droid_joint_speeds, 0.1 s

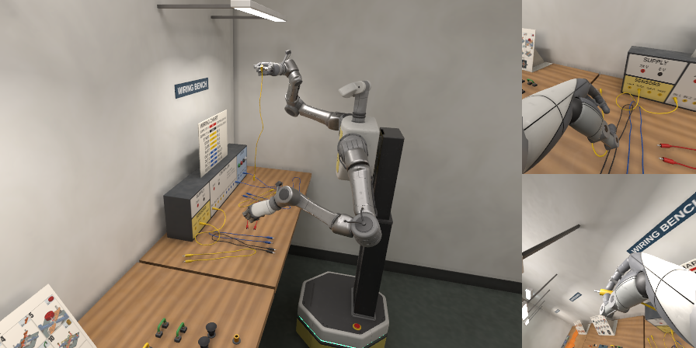R joints 85 47 -27 121 59 -60 135, 549 40 816, 0 100 -6, 100 0 0, 0, tips 18 39 122, 20 61 123, 7 49 68, -11 47 60. L joints -19 58 -4 136 23 -53 91, 483 397 183, 35 -49 -80, -82 -58 0, 12, tips 16 -30 122, 18 -71 123, 6 -47 80, -11 -43 71. Torso joints 804. Base. Camera 133 1687 932, 22 -90 -37, -97 -25 2

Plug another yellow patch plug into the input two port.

[0.02, 0.00, 0.00, -0.01, 0.00, -0.01, 0.00, 1.00, -0.005, -0.030, 0.015, -0.007, 0.030, 0.015, 0.000, 0.000, 0.000, 0.000, 0.000, 0.000, -0.01, 0.00, 0.00, 0.00, 0.00, 0.01, 0.00, 0.88, 0.000, 0.000, 0.000, 0.000, 0.000, 0.000, 0.000, 0.000, 0.000, 0.000, 0.000, 0.000, 0.001, 0.000, 0.000, 0.00]
